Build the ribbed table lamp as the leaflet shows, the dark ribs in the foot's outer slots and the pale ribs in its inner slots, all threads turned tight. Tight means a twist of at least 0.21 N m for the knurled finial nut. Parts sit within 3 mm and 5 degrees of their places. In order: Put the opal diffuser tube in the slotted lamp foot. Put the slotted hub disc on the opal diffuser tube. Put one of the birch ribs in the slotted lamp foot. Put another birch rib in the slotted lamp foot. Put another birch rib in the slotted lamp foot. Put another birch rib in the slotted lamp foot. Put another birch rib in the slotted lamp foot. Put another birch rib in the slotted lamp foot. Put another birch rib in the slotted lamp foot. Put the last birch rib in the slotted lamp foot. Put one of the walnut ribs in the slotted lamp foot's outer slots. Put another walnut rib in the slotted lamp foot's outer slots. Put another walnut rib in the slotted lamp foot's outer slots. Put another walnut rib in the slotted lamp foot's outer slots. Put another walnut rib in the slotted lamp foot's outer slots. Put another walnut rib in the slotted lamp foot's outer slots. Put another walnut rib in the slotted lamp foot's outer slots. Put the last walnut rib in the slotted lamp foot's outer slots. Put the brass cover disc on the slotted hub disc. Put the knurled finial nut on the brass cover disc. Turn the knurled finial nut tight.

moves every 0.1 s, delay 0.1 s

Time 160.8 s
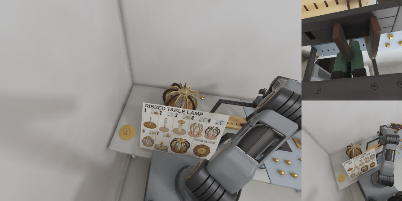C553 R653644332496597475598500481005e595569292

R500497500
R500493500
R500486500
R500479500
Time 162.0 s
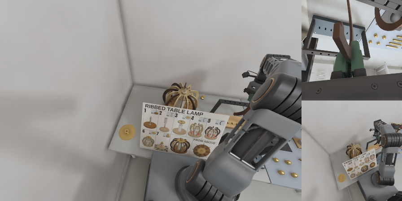C553 R626618340513597477589499545005e572549285

R442493520500462500500
R444494526500462500500
R451496534500463501500
R461500543500464501500
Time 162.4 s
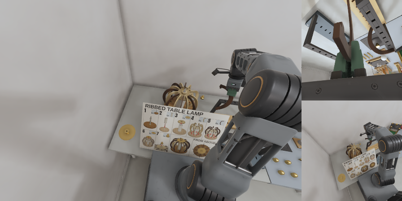C553 R605615349523596486556499583005e562544281

R472505553500463500500
R482511559500463500500
R483519556500464500500
R478527545501465501500
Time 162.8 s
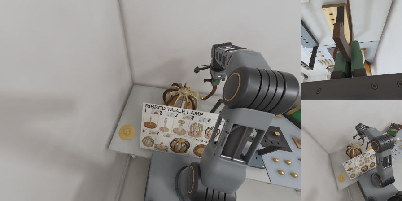C553 R593618372527596499503500600005e558549291

R472532531501468501500
R470536518501473500500
R476534509501481500500
R487527503501491500500
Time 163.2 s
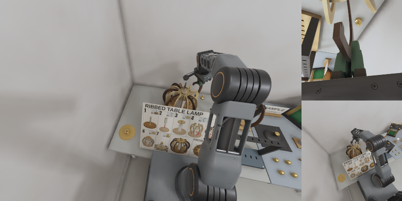C553 R581632384525596511459500591005e556554299

R497517501
R500507500500500501500
hold
hold
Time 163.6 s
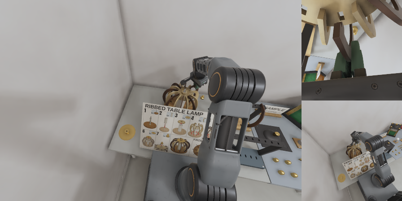C553 R579638384524596513455499589005e555555301

hold
R501504501
R501508501
R500510500
R500510499
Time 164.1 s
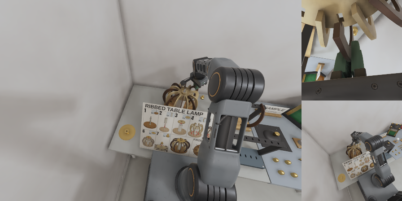C553 R579640384524596513455499589005e555556302

R500510500
R500509500
R500505500
R500502500
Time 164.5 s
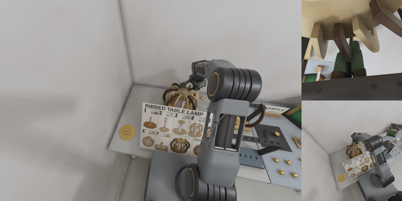C553 R579644384524596513455499589005e555557303

hold
hold
R500502500500500500510
hold
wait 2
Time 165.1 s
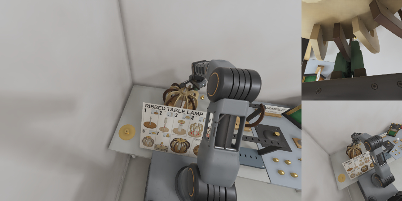C553 R579644384524596513455499589008e555558304

hold
hold
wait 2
R500493500
R500485500
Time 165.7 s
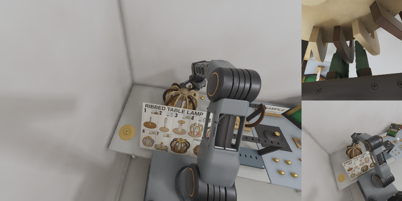C553 R579644384524596513455499589015e555557303

R500475500
R501469499500501500500
R505465496500505500500
R512466492500512500500
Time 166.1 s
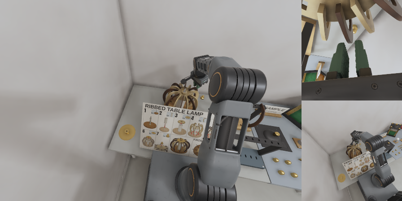C553 R579635384524596513456499590015e555555300

R525470484500522500500
R538476476500531500500
R548482470500536500500
R551487467499538500500
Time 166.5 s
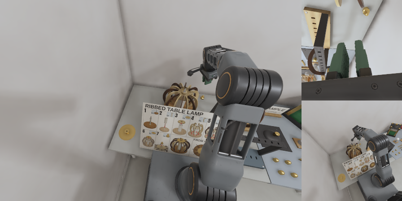C553 R589621377527596506486498599015e558551295

R552491465499539500500
R553494465500539500500
R553498465500539500500
R553500466499539500500
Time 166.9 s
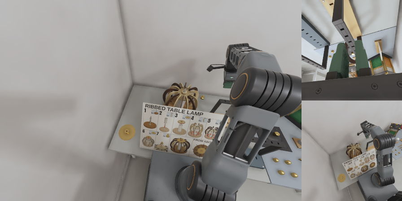C553 R612617362524597490543498590015e566551292

R553503466499539500500
R552506465500539500500
R551509466500539499500
R550512467499538499500
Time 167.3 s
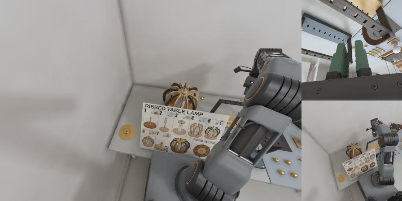C553 R638618345512597478590499544015e582557291

R547518469499537500500
R541523473500534500500
R528529482500525500500
R516533490500516499500
